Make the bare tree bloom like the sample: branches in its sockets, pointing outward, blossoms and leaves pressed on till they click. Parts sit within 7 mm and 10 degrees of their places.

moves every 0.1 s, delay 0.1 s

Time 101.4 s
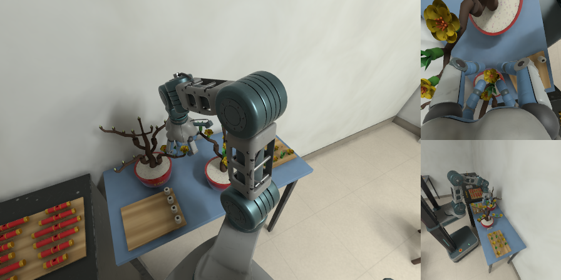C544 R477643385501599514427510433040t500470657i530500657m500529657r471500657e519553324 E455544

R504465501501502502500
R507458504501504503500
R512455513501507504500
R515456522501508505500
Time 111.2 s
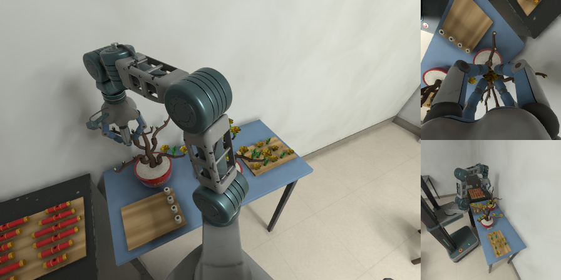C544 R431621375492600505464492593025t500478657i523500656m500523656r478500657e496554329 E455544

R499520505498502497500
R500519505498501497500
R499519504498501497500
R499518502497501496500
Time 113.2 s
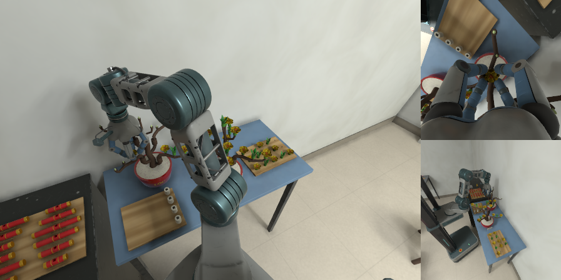C544 R430640377500600500467500595028t500477657i524500657m500524657r477500657e487557335 E455544

R500503500i488499495m502489495r511499495
R500505500i488499495m502489495r511499495
R500506500i488499495m502488495r511499495
R501507501i488499495m502488495r511499495
Ri488499495m502489496
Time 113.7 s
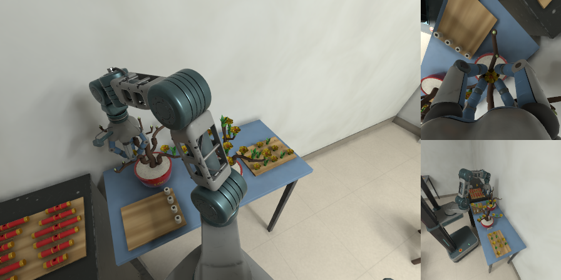C544 R430640377499600500467499595028t500477657i524500657m500524657r476500657e487557336 E455544

R501506501i488499495m502489496r511499496
R500501501i488499495m502489496r511499496
R501496501i488499495m502489496r511499496
R501496501m502488495r511499495
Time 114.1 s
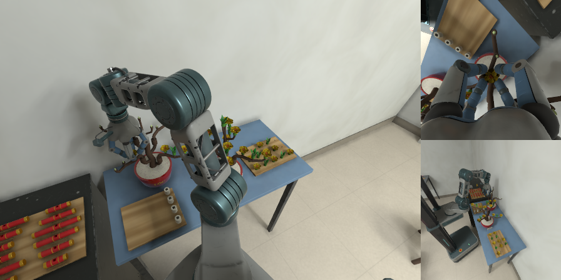C544 R430640377500600500467500595028t500477657i524500657m500524657r476500657e487557335 E455544

R500497500i488499495m502488495
Ri488499495m502488495
Rm502488495
Rm502488495
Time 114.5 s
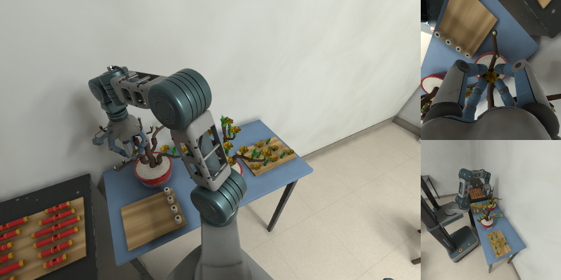C544 R430639377500600500468500595029t500477657i524500657m500525657r476500657e487557335 E455544

R500502500m502488495
R500504500t500506498i491500496m501491496r508500497
Rt500502499i497500499m500497499r503500499
Rt500499500i501500500m500501500r499500500
Rt500497500i503500500m500503500r497500500
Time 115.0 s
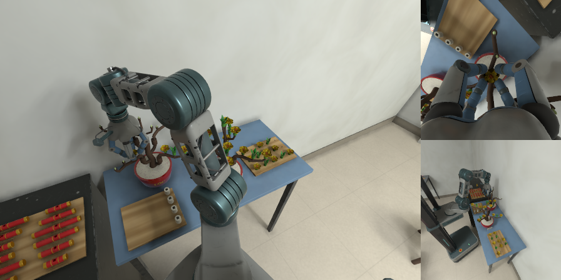C544 R430640377500600500467500595029t500476658i525500657m500525657r476500657e487557335 E455544

Rt500495500i505500500m500505500r495500500
Rt500494500i505500500m500506500r494500500
Rt500496500i503500500m500503500r497500500
hold
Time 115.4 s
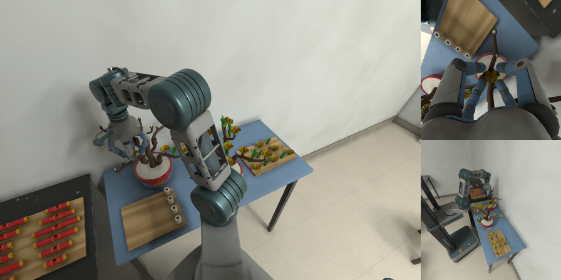C544 R430640377500600500468500595039t500471658i529500658m500530657r471500657e487557335 E455544

R500498500
R500488500
R500476497
R503466486501501501500
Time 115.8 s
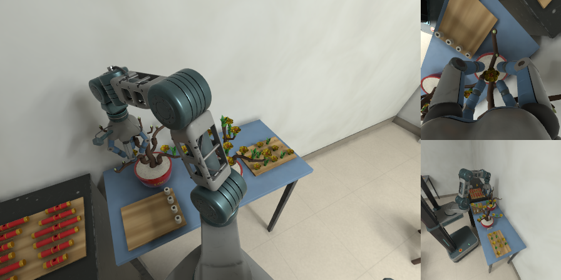C544 R430638377500600500468500595042t500469658i530500658m500531657r470500657e487557335 E455544

R505463474502501503500
R509465461502502504500
R514471456501503504500e538493476
R527476463501504504500e546496478
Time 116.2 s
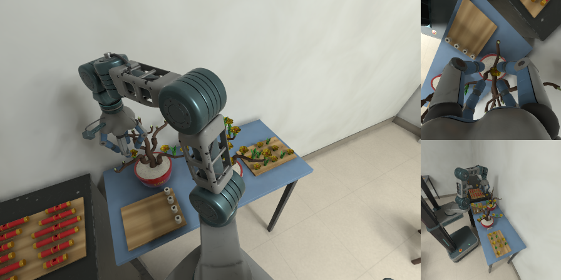C544 R432624367496600503469496595042t500469658i530500658m500531657r470500657e496553327 E455544

R542480475501504503500t500501500i498500500m500499500e552498478
R552483487501504503500i499500500
R555486495501504502500
R557489501501504502500
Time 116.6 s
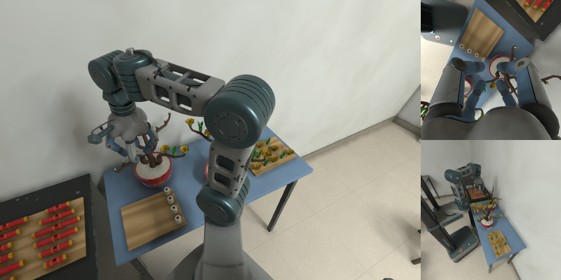C544 R447615356490599506475492596041t500470658i529500658m500530657r470500657e517552317 E455544

R558490505501505501500
R558491508502505501500
R557492509502505501500r501500500
R556492510503505500500
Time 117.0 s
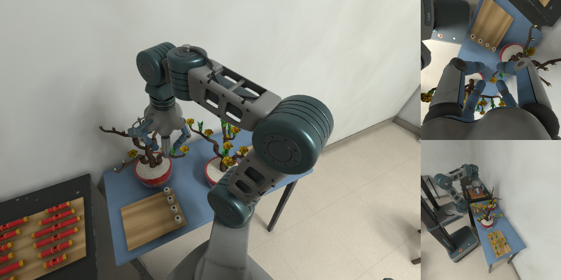C544 R471610357488599509482488598041t500470658i529500658m500530657r470500657e535555305 E455544

R556492511503505499500
R555493512503505498500
R556493513503505498500
R556494514503505498500
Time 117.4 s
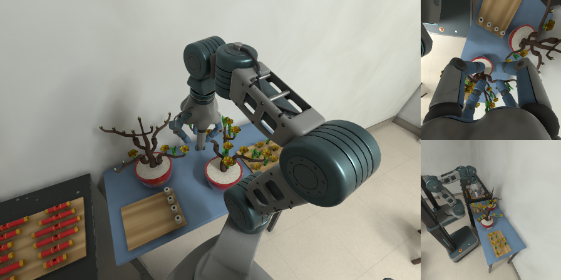C544 R495607361488598515489484598041t500470658i529500658m500530657r471500657e542557293 E455544

R556495515502505498500t500501500i499500500m500499500
R555496516502506497500
R555498517502506496500
R553500519501505496500
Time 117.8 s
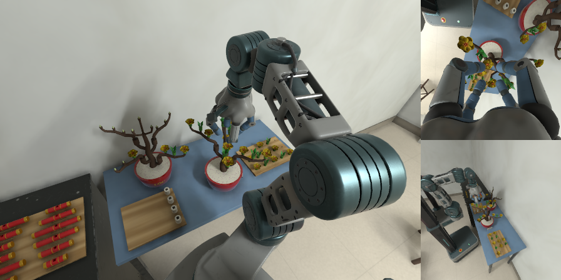C544 R518605368492598519496481598039t500471658i529500657m500529657r471500657e542555288 E455544

R553503521500506496500t500501500i499500500m500499500
R553506524499506497500i499500500r501500500e495495521
R550510526499505497500i501500500e500495527
R548514529498505497500i501500500e502496533
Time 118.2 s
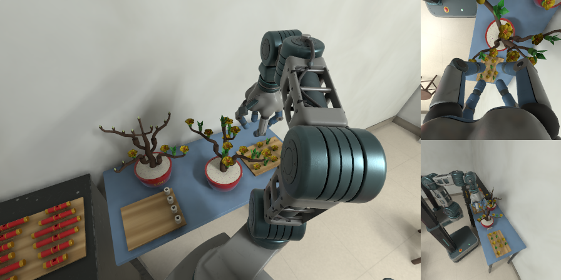C544 R541607376498598519503481598038t500472658i528500657m500529657r471500657e539553293 E455544

R544518531498506498500
R539524534497506498500
R536528536497505499500i499500500
R529533538496505499500
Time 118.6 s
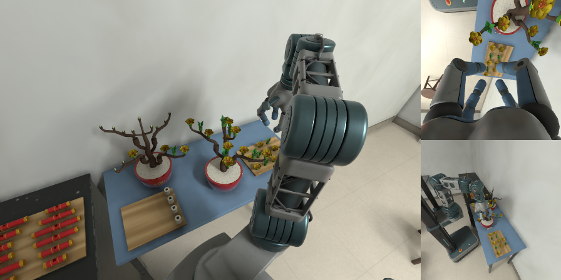C544 R561614388501599514510486598037t500472658i529500657m500528657r472500657e542552309 E455544

R523537538496505500500
R517540539495505500500
R513541539495504500500
R508543539495504500500
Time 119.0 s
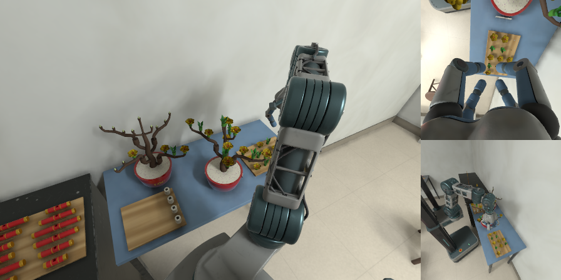C544 R572629403501600507517493598037t500472658i528500657m500528657r472500657e548557331 E455544

R505545538496505500500t500501500i499500500
R503545538498505501500m500499500r501500500
R503545538501504501500
R503545538504504501500
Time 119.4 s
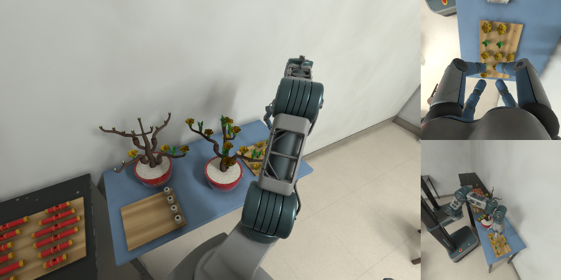C544 R576648418499600500523500597036t500473658i527500657m500528657r472500657e552569351 E455544

R503546537505504501500
R503546536505503502500
R502545535505503502500
R500540529
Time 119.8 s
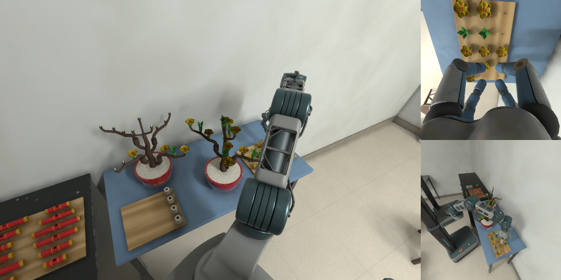C544 R579667433497600505528496596035t500473658i527500657m500527657r472500657e556585364 E455544

R498532522502502500500
R497519513i501500500
R497507506
hold
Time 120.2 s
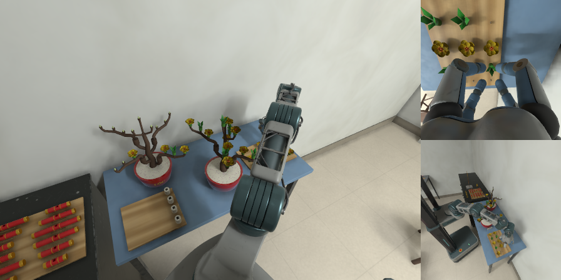C544 R580680442496600507531495595035t500473658i527500657m500527657r473500657e557600371 E455544

hold
hold
hold
hold
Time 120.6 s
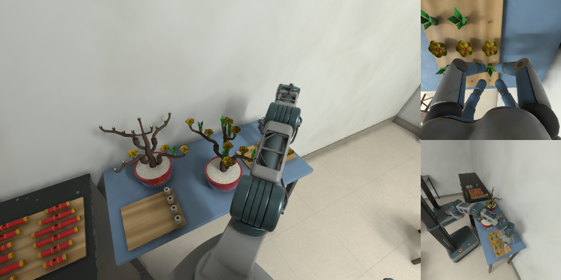C544 R579680442496600508531494595035t500473658i528500657m500527657r473500657e556599372 E455544

R499499501
hold
hold
hold
R500508500
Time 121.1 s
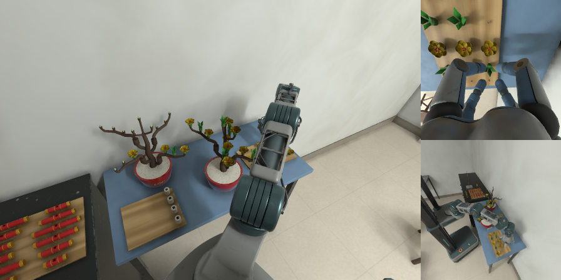C544 R579680443496600508531494595035t500473658i528500657m500527657r473500657e556600372 E455544

R500516501
R500520501
R500519500
R500517500
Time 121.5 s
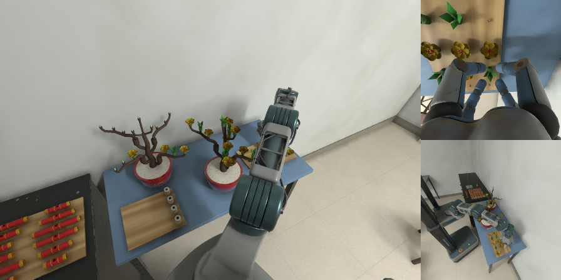C544 R579687443496600508531494595035t500473658i528500657m500527657r473500657e556603373 E455544

R500515500
R500509501e502507500
Re503504499
Rt500499500
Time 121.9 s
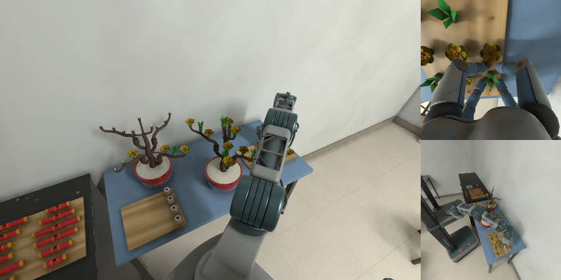C544 R579691443496600508531494595035t500473657i528500657m500527657r473500657e557606373 E455544

R500501500t500504500i495500500m500495500r504500500
hold
Rt500504500i495500500
Rt500504500i495500500m500495500r504500500
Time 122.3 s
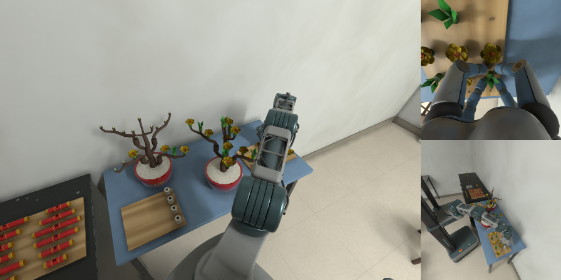C544 R579692443496600508531494595028t500477657i524500657m500523657r476500657e557607373 E455544

Rt500504500i495500500m500495500
Rt500504500i495500500m500495500r504500500
Rt500504500i495500500m500495500r504500500
Rt500504500i495500500m500495500
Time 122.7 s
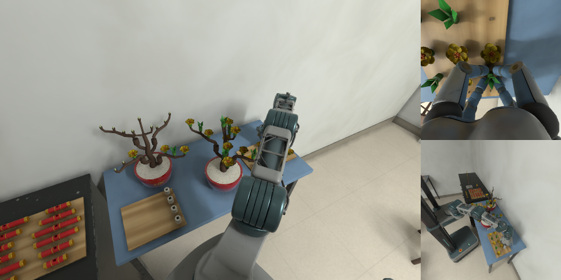C544 R579692443496600508531494595018t500481657i518500658m500518657r480500657e557607373 E455544

Rt500504500i495500500m500495500r504500500
Rt500504500i495500500m500495500r504500500
Rt500499501i499500500m500500499r504500501
Rt500499500i500500499r504500500
Rt500503498i494500497m500493497r503500498
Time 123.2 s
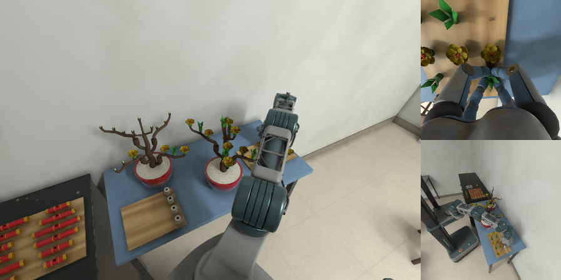C544 R579692443496600508531494595011t500485658i515500658m500515658r484500658e557607373 E455544

Rt500507497i488500495m500488496r506500496
R499499500t500508497i487500494m500487495r508500495
R500493499t500506497i490500495m500490495r507500496
R499484499
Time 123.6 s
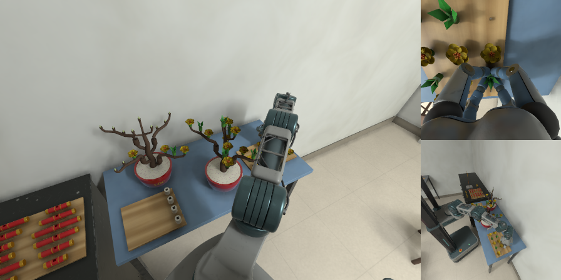C544 R579692443496600508531494595009t500486657i513500658m500514658r485500657e557606373 E455544

R494474497500499500500
R487467494r508500496
R478461492500498500500i490500495
R472456491500498500500t500506498i489500495m500490495r509500496
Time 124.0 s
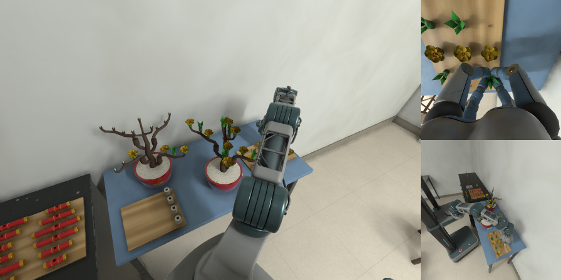C544 R576682441496600508530493595008t500486657i513500658m500513657r485500657e556597371 E455544

R466455491499497500500t500507497i488500494m500489494r510500495
R464455491499497500500m500488494r511500495
R463456492499497501500e483474486
R463457492499497501500i488500493e484478486
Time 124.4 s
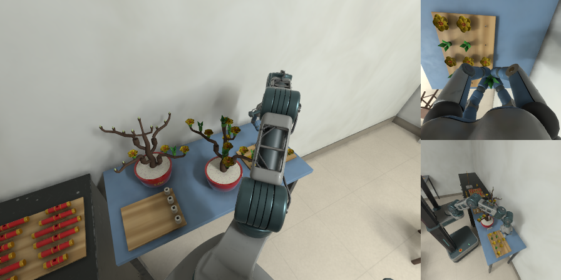C544 R563664438496600508527493596008t500486657i513500658m500513657r485500656e548581365 E455544

R463458492499497500500r510500495e483480486
R461458492500497500500e481480486
R460459490502497500500
R459461488504497500500
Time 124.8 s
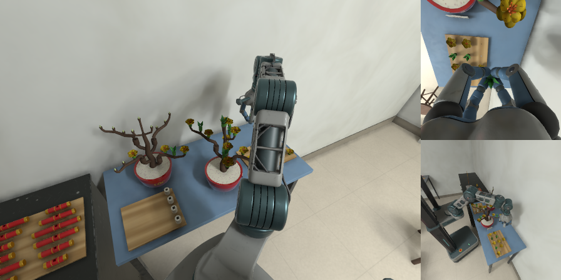C544 R548645435496600508522493597008t500486657i513500657m500513657r485500657e541571359 E455544

R459463486505496501500
R457465485505496501500
R456468483504496501500
R455471481504497502500
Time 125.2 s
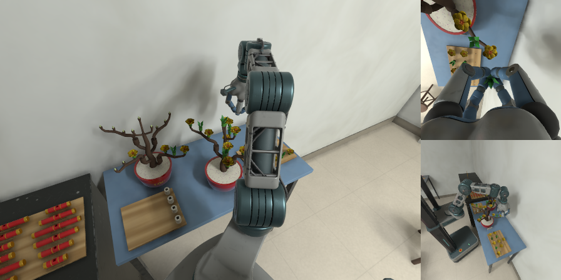C544 R530629429495599515518486597008t500486657i513500657m500513657r485500657e533562348 E455544

R454474478503497502500
R454477476502496502500
R453481475501496502500
R453485473500496501500e491495482
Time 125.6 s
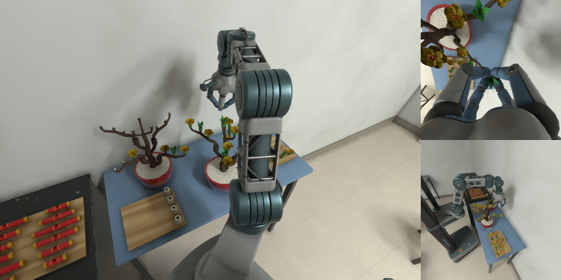C544 R510618421492598520513481597008t500486657i513500657m500513657r485500657e526556337 E455544

R453489471498496501500e492496485
R453492470498496501500e491496487
R452494470498496501500
R451497470497497501500
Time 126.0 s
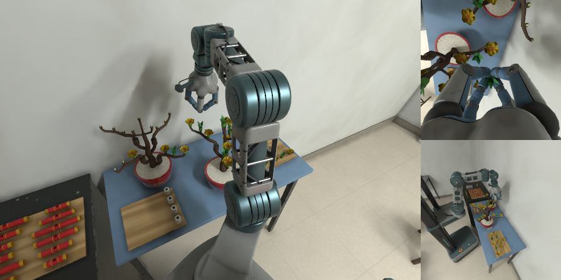C544 R490613409490598519508482598008t500486657i513500657m500513657r485500657e522554329 E455544

R452499470497497501500
R452501470497496500500
R452504469497496499500
R451507470497497499500
